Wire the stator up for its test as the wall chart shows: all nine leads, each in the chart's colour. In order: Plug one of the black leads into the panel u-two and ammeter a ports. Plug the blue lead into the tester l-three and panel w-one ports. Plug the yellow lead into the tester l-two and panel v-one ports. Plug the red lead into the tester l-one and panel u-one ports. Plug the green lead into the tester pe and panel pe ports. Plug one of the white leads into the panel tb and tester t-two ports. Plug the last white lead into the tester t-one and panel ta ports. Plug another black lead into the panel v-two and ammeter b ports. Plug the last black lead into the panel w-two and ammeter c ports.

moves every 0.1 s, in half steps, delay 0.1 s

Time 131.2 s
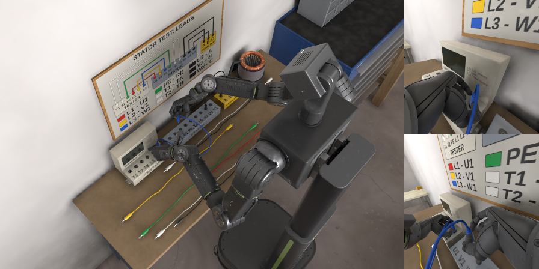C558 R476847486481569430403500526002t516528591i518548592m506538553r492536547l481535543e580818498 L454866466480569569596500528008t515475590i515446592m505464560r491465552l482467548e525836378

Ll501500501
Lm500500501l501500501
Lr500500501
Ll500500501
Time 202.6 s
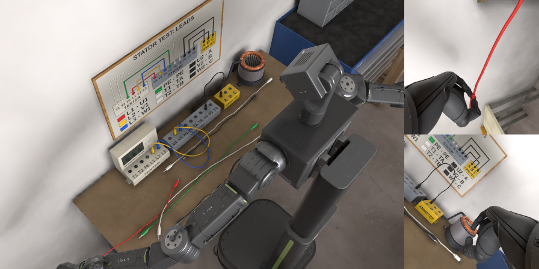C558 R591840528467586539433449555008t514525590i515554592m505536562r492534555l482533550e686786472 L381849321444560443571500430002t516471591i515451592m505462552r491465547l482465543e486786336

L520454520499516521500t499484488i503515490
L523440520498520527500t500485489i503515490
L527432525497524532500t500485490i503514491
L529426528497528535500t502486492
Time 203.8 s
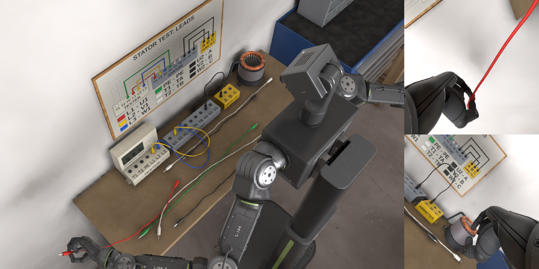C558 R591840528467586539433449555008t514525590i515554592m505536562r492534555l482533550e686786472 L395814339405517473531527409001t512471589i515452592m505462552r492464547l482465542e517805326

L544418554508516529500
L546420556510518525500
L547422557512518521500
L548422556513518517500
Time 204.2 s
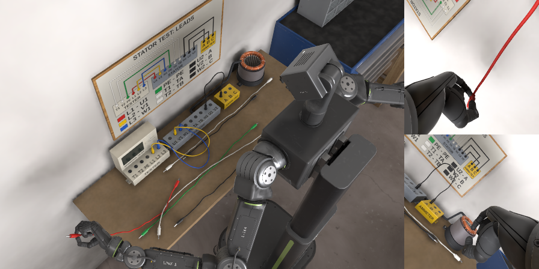C558 R592840528467586539433449555008t514525590i515554592m505536562r492534555l482533550e686786472 L403799349401500483516535408001t512471589i515452592m505462552r492464547l482465542e524810328

L550422558514518515500
L550422558514520512500
L550426558513520510500
L548428556512520509500
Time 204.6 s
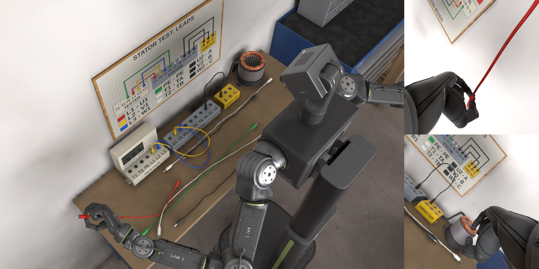C558 R592840528467586539433449555008t514525590i515554592m505536562r492534555l482533550e686786472 L412785359400492494502544410001t512471589i515452592m505462552r492464547l482465542e528810327

L548430556509522505500
L548432556506524505500
L547434555504524502500
L544434554502524503500t505487494i503512492
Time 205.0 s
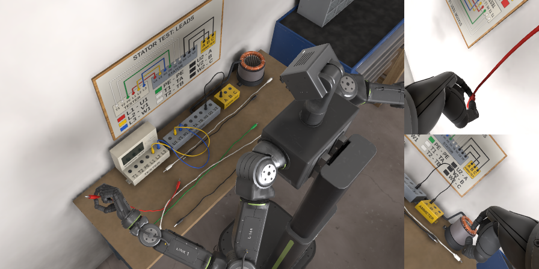C558 R592840528467586539433449555008t514525590i515554592m505536562r492534555l482533550e686786472 L420773368401489504491549413001t512471590i515452592m505462552r492464547l482465542e529807324

L543434553501524502500
L542432551501524502500
L540432548500524500500
L535432541500524500500
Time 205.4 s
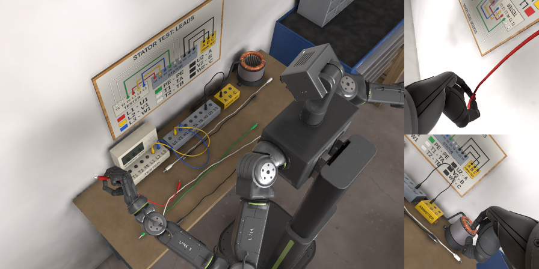C558 R592840528467586539433449555008t514525590i515554592m505536562r492534555l482533550e686786472 L429760379403488520476550417002t515472590i515452592m505462552r492464547l482465542e528800319

L531434537500522500500
L526436530501522502500
L523436530501520502500
L522434528500520503500
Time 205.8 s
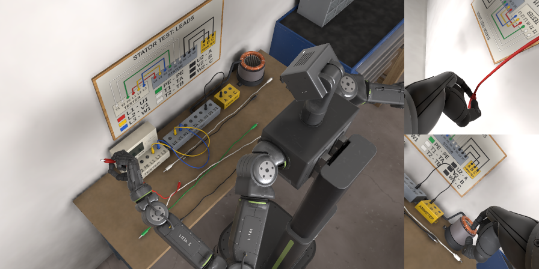C558 R592840528467586539433449555008t514525590i515554592m505536562r492534555l482533550e686786472 L435748387407488534465550421002t516472591i515452592m505462552r492464547l482465542e525790315

L522434528498520501500e469462493
L525434529500522500500e467474500
L526436530500522500500t500486492e464482505
L527436532501524502500e459484509
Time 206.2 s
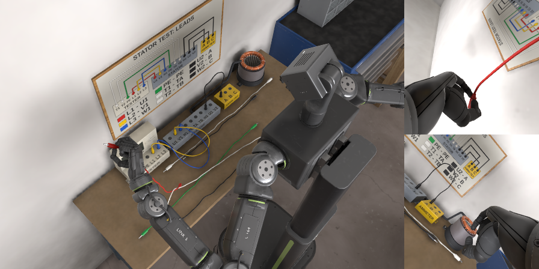C558 R592840528467586539433449555008t514525590i515554592m505536562r492534555l482533550e686786472 L440736392412488546455550426002t516472591i515452592m505462552r492464547l482465542e519783313

L528436534501524502500e456486511
L533436536501526502500e453488514
L535438536500526500500e449490519
L537440537500526500500e447490523
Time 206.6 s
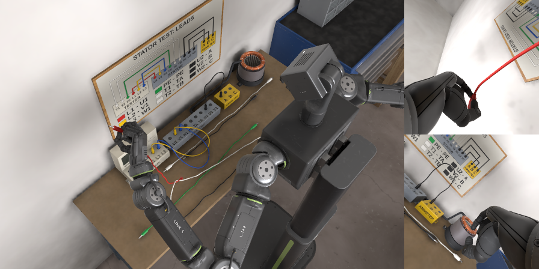C558 R592840528467586539433449555008t514525590i515554592m505536562r492534555l482533550e686786472 L445724398420488558444550434002t516472591i515452592m505462552r492464547l482465542e512780315

L535444536500526500500e453482518
L526460528501518502500
hold
hold
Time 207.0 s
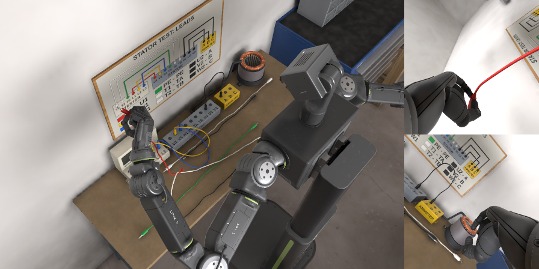C558 R591840528467586539433449555008t514525590i515554592m505536562r492534555l482533550e686786472 L451715405430488570435550443002t516472591i515452592m505462552r492464547l482465542e504777318

L502498499500502500500
hold
hold
hold
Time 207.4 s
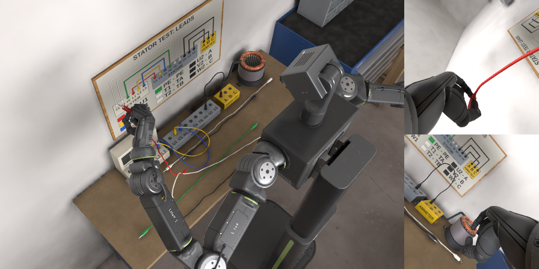C558 R592840528467586539433449555008t514525590i515554592m505536562r492534555l482533550e686786472 L452714405431488571434550444002t516472591i515452592m505462552r492464547l482465542e503777319

hold
hold
hold
hold
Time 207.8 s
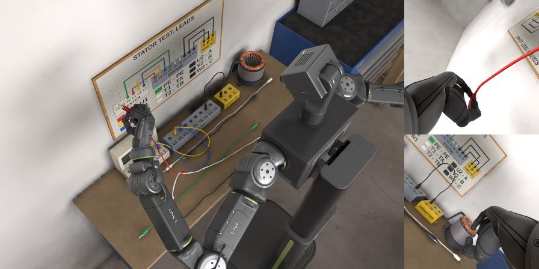C558 R592840528467586539433449555008t514525590i515554592m505536562r492534555l482533550e686786472 L452714405431488571434550444002t516472591i515452592m505462552r492464547l482465542e503777319

hold
hold
hold
hold
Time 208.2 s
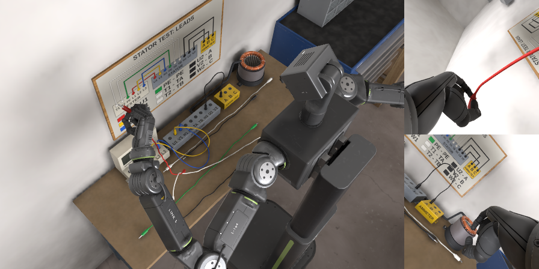C558 R592840528467586539433449555008t514525590i515554592m505536562r492534555l482533550e686786472 L452714405431488571434550444002t516472591i515452592m505462552r492464547l482465542e503777319

hold
hold
hold
hold
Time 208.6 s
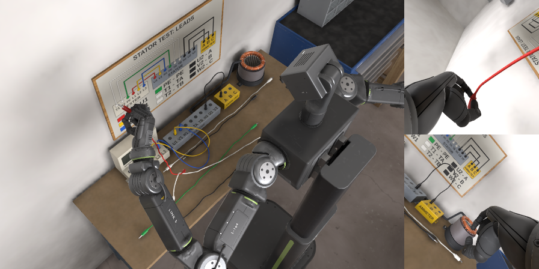C558 R592840528467586539433449555008t514525590i515554592m505536562r492534555l482533550e686786472 L452714405431488571434550444002t516472591i515452592m505462552r492464547l482465542e503777319

hold
Lt499486491
hold
hold
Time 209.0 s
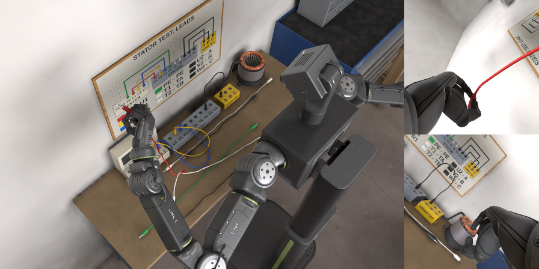C558 R592840528467586539433449555008t514525590i515554592m505536562r492534555l482533550e686786472 L452714405431488571434550444002t516472591i515452592m505462552r492464547l482465542e503777319

hold
hold
hold
hold
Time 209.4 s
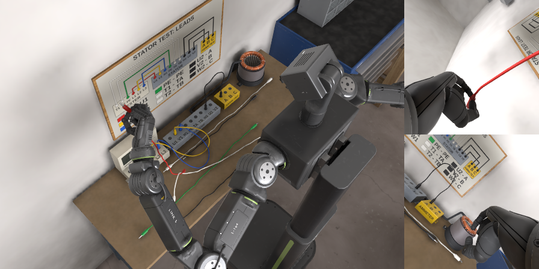C558 R592840528467586539433449555008t514525590i515554592m505536562r492534555l482533550e686786472 L452714405431488571434550444002t513471590i515451592m505462552r492464547l482465542e503777319

Lt504487493
hold
hold
hold
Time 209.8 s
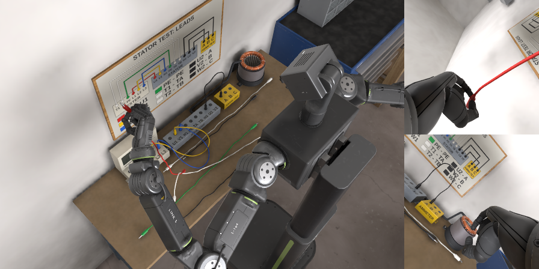C558 R592840528467586539433449555008t514525590i515554592m505536562r492534555l482533550e686786472 L452714405431488571434550444001t512471589i515451592m505462552r492464547l482465542e503777319

L494502472500494500500
L485506441500486500500
L479508420500482500500
L480508415500482500500
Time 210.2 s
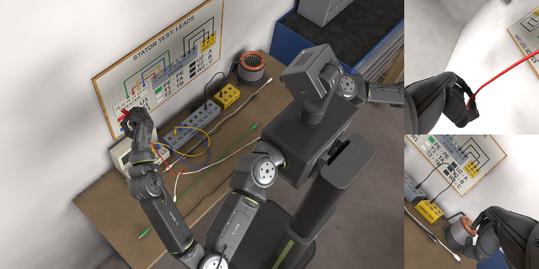C558 R591840528467586539433450555008t514525590i515554592m505536562r492534555l482533550e686786472 L451714403429488570435550443002t513471590i515451592m505462552r492464547l482465542e505778318

L477508414500482500500t503489495i502511493
L476508417500482500500t503491496i502510494
L475506418500482500500t503489495i502511493
L475504418500484500500t503488493i503512492
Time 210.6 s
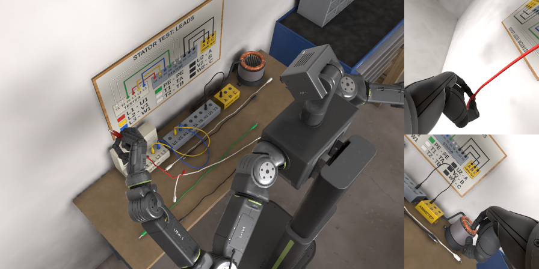C558 R592839528467586539433449555008t514525590i515554592m505536562r492534555l482533550e686786472 L446716385421488560443550435002t513471590i515451592m505462552r492464547l482465542e511782316

L475502418500486500500
L474500424500490500500t503487493
L475498428500492500500t502487493
L474496434500494500500
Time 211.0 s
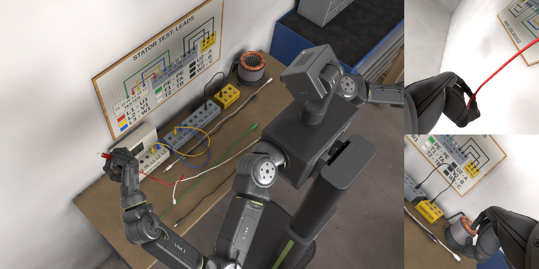C558 R592840528467586539433449555008t514525590i515554592m505536562r492534555l482533550e686786472 L441717370416488553448550430002t515471590i515451592m505462552r492464547l482465542e514784315

L475494438
L475492441
L473492442500498500500
L472490441500496500500
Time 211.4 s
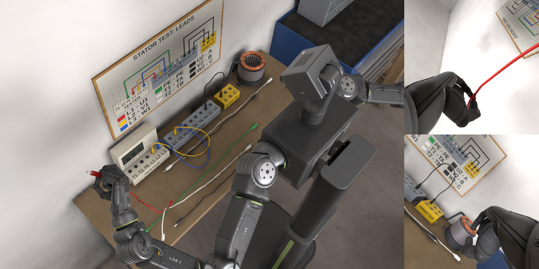C558 R592840528467586539433449555008t514525590i515554592m505536562r492534555l482533550e686786472 L436716358415487551450550429002t515471590i515452592m505462552r492464547l482465542e512783316

L472488441500494500500
L472486441500494497500e476484508
L473486445502492499500e473482508
L474486450500490500500e478482507
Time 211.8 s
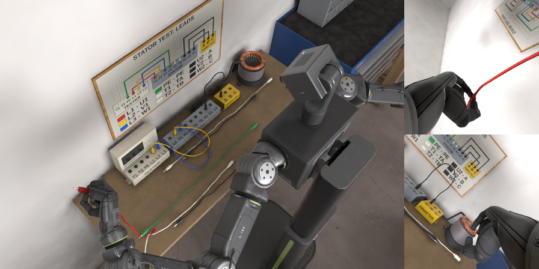C558 R592839528467586539433449555008t514525590i515554592m505536562r492534555l482533550e686786472 L431714347414488549452550428002t515471590i515452592m505462552r492464547l482465542e508780317

L473486452500488500500
L475484454500486500500
L476482456500484500500
L474482457500484500500
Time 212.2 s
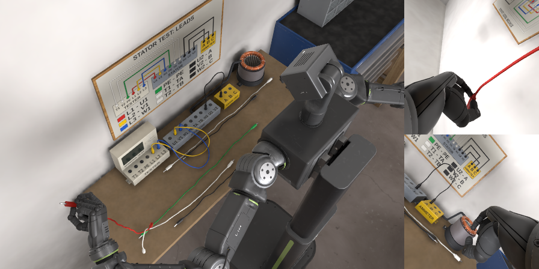C558 R591840528467586539433449555008t514525590i515554592m505536562r492534555l482533550e686786472 L426712337411488544456550425002t515471590i515452592m505462552r492464547l482465542e504776318

L474480457500482500500
L473480458500482500500e476480511
L474482457500480500500e476482511
L477482460500482500500
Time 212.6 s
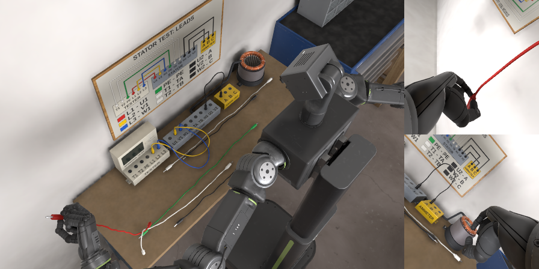C558 R592839528467586539433449555008t514525590i515554592m505536562r492534555l482533550e686786472 L420709329407488535464550421002t515471590i515452592m505462552r492464547l482465542e501771319

L485488474
L493492488
hold
L501498502500498500500
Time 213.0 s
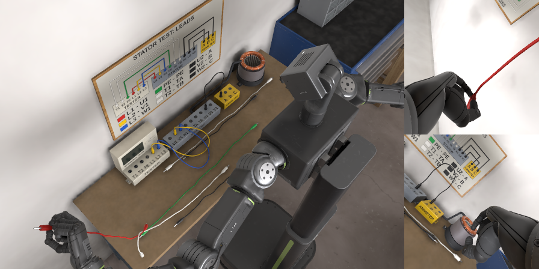C558 R591839528467586539433449555008t514525590i515554592m505536562r492534555l482533550e686786472 L417707323405488528470550419002t515471590i515452592m505462552r492464547l482465542e498769320

hold
hold
hold
hold
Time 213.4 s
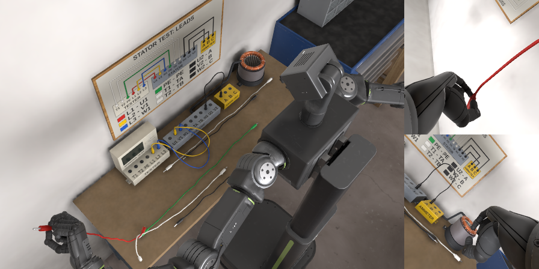C558 R591839528467586539433449555008t514525590i515554592m505536562r492534555l482533550e686786472 L417707322404488527471550418002t515471590i515452592m505462552r492464547l482465542e498769320

L502496503
L504496505
hold
hold
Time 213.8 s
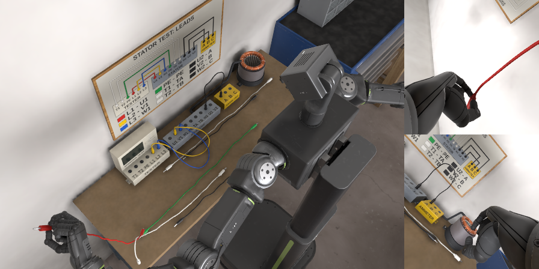C558 R591839528467586539433449555008t514525590i515554592m505536562r492534555l482533550e686786472 L417706323404488527471550418002t515471590i515452592m505462552r492464547l482465542e498769320

hold
hold
hold
hold
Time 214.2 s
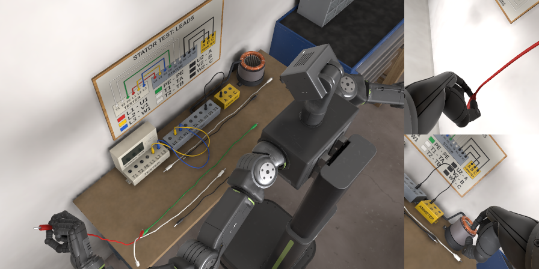C558 R591839528467586539433449555008t514525590i515554592m505536562r492534555l482533550e686786472 L417706323404488527471550418002t515471590i515452592m505462552r492464547l482465542e498769320

hold
hold
hold
hold
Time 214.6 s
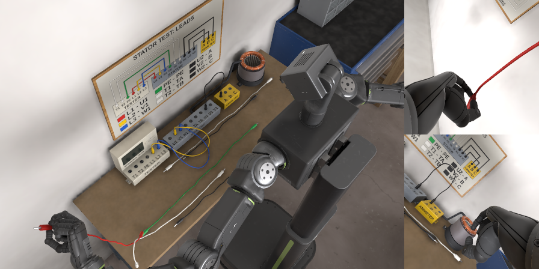C558 R591839528467586539433449555008t514525590i515554592m505536562r492534555l482533550e686786472 L417706323404488527471550418002t515471590i515452592m505462552r492464547l482465542e498769320

hold
hold
hold
hold
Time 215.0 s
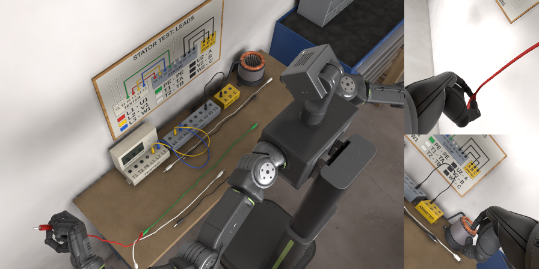C558 R591839528467586539433449555008t514525590i515554592m505536562r492534555l482533550e686786472 L417706323404488527471550418002t515471590i515452592m505462552r492464547l482465542e498769320

hold
hold
hold
hold
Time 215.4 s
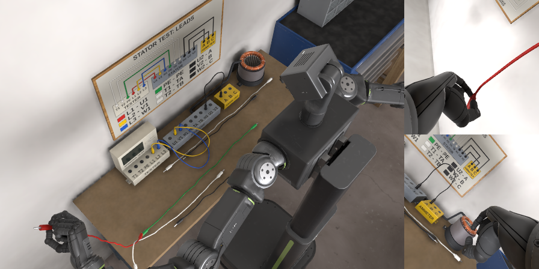C558 R591839528467586539433449555008t514525590i515554592m505536562r492534555l482533550e686786472 L417706323404488527471550418002t515471590i515452592m505462552r492464547l482465542e498769320

hold
hold
hold
hold
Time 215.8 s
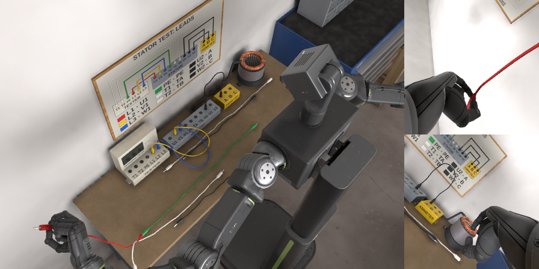C558 R591839528467586539433449555008t514525590i515554592m505536562r492534555l482533550e686786472 L417706323404488527471550418002t515471590i515452592m505462552r492464547l482465542e498769320

hold
hold
hold
hold
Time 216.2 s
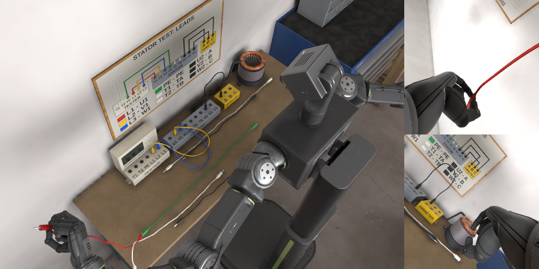C558 R591839528467586539433449555008t514525590i515554592m505536562r492534555l482533550e686786472 L417706323404488527471550418002t515471590i515452592m505462552r492464547l482465542e498769320

hold
hold
hold
hold
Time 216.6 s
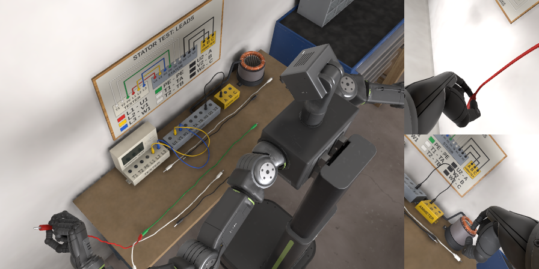C558 R591839528467586539433449555008t514525590i515554592m505536562r492534555l482533550e686786472 L417706323404488527471550418002t515471590i515452592m505462552r492464547l482465542e498769320

hold
hold
R470526488488492497500t500499500i500501499
R438552472475486494500t500498500
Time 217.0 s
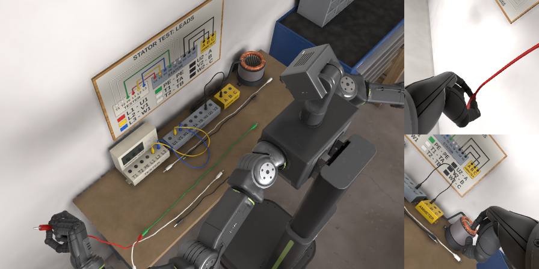C558 R591839528467586539433449555008t514525590i515554592m505536562r492534555l482533550e686786472 L417706323404488527471550418002t515471590i515452592m505462552r492464547l482465542e498769320

R418568462468480492500i500501500e449512630
R415570459465480491500
R415566455467478490500
R417558448467480490500 L503498500
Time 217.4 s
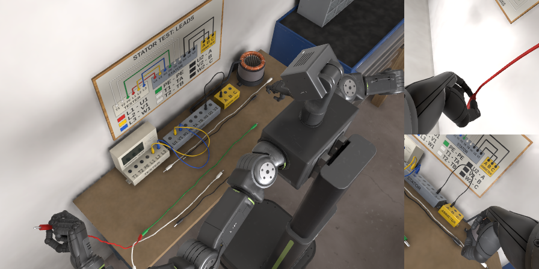C558 R576852520468593518425463555011t514523590i515555592m505536562r492534555l482533550e679789491 L417706323404488527471550418002t515471590i515452592m505462552r492464547l482465542e498769320

R419540434473482491500
R419522421477486490500
R420506410481488489500
R421500404483488491500
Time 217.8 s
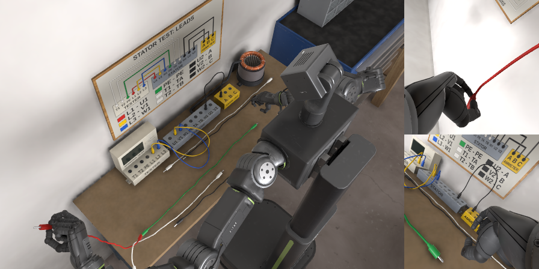C558 R562859508473596501418477553011t514523590i515555592m505536562r492534555l482533550e666799501 L417706323404488527471550418002t515471590i515452592m505462552r492464547l482465542e498769320

R421498404483488491500
R421498404484490492500
R422496406485490491500
R424498405485490491500e406570469
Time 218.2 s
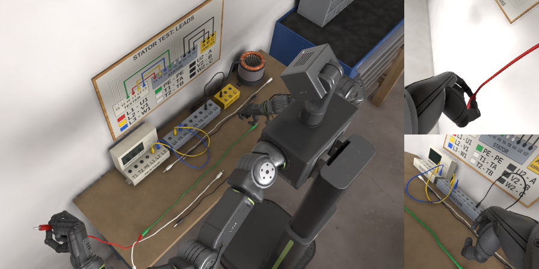C558 R549860492479597491414486550011t514523590i515555592m505536562r492534555l482533550e653814498 L417706323404488527471550418002t515471590i515452592m505462552r492464547l482465542e498769320

R432504406488492491500e409562464
R439510405491494495500
R451516407494496495500
R456520407495496496500
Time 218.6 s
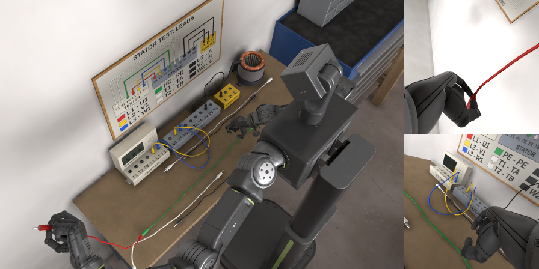C558 R536860475485597483412494546011t514523590i515555592m505536562r492534555l482533550e637827491 L417706323404488527471550418002t515471590i515452592m505462552r492464547l482465542e498769320

R462522408
R462524408496498498500
R462524408496498498500
R462524408496498498500e446520440
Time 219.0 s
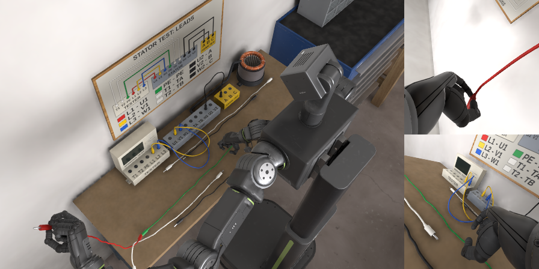C558 R528865458487597480411497545011t514523590i515555592m505536562r492533555l482533550e626834479 L417706323404488527471550418002t515471590i515452592m505462552r492464547l482465542e498769320

R464528414
R468534426499498498500
R480544447
R491548472
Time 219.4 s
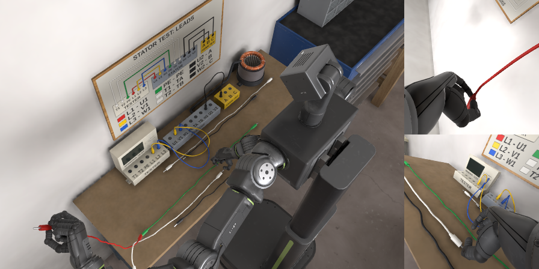C558 R520871441489597479410500544011t514523590i515555592m505536562r492533555l482533550e618837469 L417706323404488527471550418002t515471590i515452592m505462552r492464547l482465542e498769320

R498536491
R502518499498500501500
hold
hold
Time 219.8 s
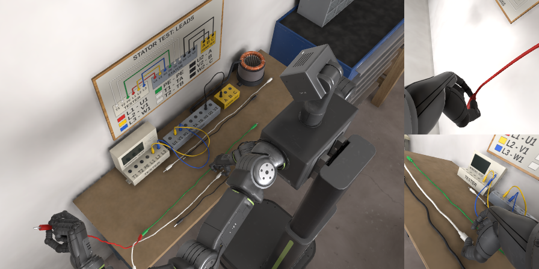C558 R519877438489597478410500543011t514523590i515555592m505536562r492533555l482533550e616837466 L417706323404488527471550418002t515471590i515452592m505462552r492464547l482465542e498769320

hold
R501514502
R501528502 Li503513492
R504534502
R503528500500500500500
